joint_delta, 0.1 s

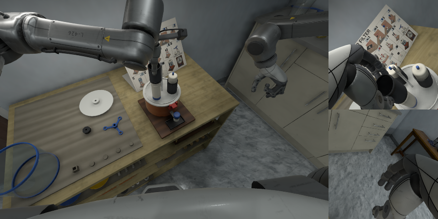R joints 91 79 -108 99 -94 96 -24, 490 -466 205, 0 0 -100, -51 -86 0, 42, tips 14 22 134, 26 79 135, 7 80 135, -11 44 71. L joints 87 39 -73 129 58 -98 107, 553 -14 322, -3 -1 -100, -100 -3 3, 42, tips 14 -21 134, 26 -79 135, 7 -79 136, -11 -46 60. Torso joints 775. Base. Head -6 56. Camera 127 -9 662, 56 -5 -83, -10 -100 0

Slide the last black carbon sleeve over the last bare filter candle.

R494496498498498494503501t500500500m500500500r500500500 L494494490498490496507485t498485497i499507498m500507499r500501501 T506 B500500500 E500499
